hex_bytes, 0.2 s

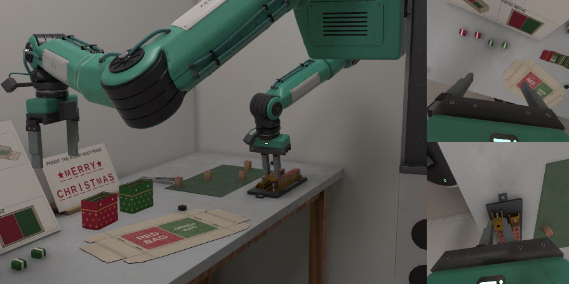R 170 419 1677, 11 97 20, -86 0 50, 20. L -320 252 1168, 0 100 0, 35 0 94, 110. Base. Camera 486, 0 19 98, 100 1 0

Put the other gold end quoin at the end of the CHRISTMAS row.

805803836800800800FF4800800800800800800000800800800
